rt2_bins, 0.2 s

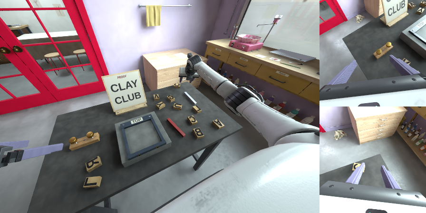R 716 -520 66, 53 -32 -79, -51 -86 0, 63. L 490 284 122, 50 -29 -82, -50 -86 0, 128. Base. Camera 144 -35 496, 65 -30 -70, -42 -91 0

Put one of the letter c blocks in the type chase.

0 131 132 129 128 128 128 129 128 128 128 128 128 128 0 128 128 128
